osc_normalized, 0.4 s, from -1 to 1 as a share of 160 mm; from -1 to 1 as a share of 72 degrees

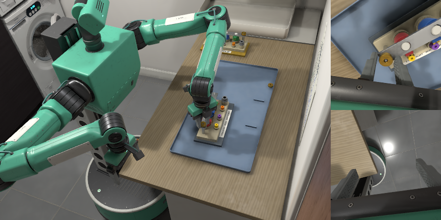R 440 -373 245, 0 0 -100, 0 -100 0, 110. L 532 17 107, -1 1 -100, 53 85 0, 32. Base. Camera 956 -796 1161, -42 56 -72, 86 49 -12

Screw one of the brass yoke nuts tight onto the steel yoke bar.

[0.000, 0.000, 0.000, 0.000, 0.000, 0.000, -1.00, -0.002, 0.002, 0.001, 0.002, -0.002, 0.690, 0.43, 0.000, 0.000, 0.000]
